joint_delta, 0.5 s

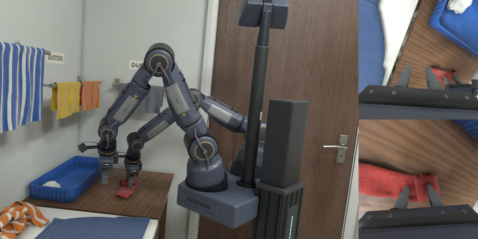R joints -49 81 -13 65 -28 46 1, 504 160 30, 29 -14 -95, 85 -41 33, 40. L joints 52 15 11 119 8 27 7, 366 397 135, 32 -19 -93, 79 -48 38, 33. Torso joints 539. Base. Camera -678 1130 552, 67 -73 -13, -73 -68 8

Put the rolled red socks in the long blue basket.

R596459599452565593373500 B500500500
